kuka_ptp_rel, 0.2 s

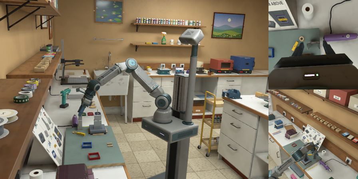R joints 54 43 55 92 -58 43 -137, 670 -210 144, 43 -16 -89, -36 -93 0, 68. Torso joints 514. Camera 1354 1406 737, -57 -79 -23, -82 57 4

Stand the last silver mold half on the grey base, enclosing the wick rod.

PTP_REL {A1 -0.96, A2 1.14, A3 -1.52, A4 0.12, A5 -1.36, A6 -1.39, A7 1.10}
